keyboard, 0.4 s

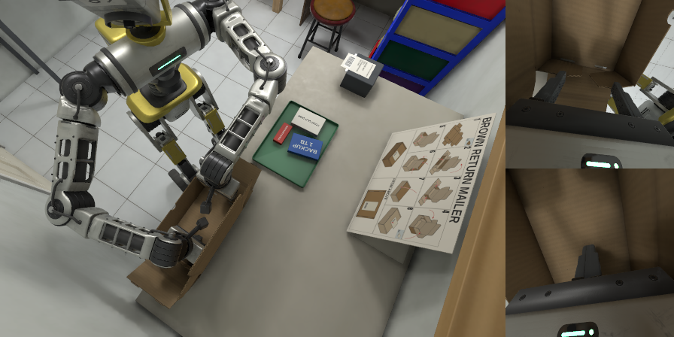R -162 826 73, 15 97 21, 84 -1 -54, 0. L -94 756 215, -8 100 5, -85 -9 52, 82. Base. Camera 1702, 1 94 35, 100 -1 0

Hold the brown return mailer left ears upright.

R> d1 L> d5 f9 s7 k2 l4 x20
